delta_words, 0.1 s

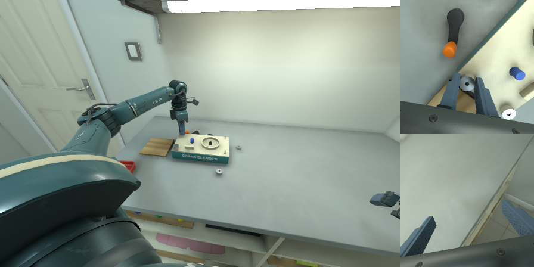R 421 285 114, 57 70 43, 59 1 -81, 110. L -92 363 566, 1 100 0, 34 0 -94, 24. Base. Head 39 34. Camera 438, 0 56 83, 100 0 0

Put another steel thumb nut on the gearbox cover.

R right 0 L down 1 close 24 B500500500 E499500
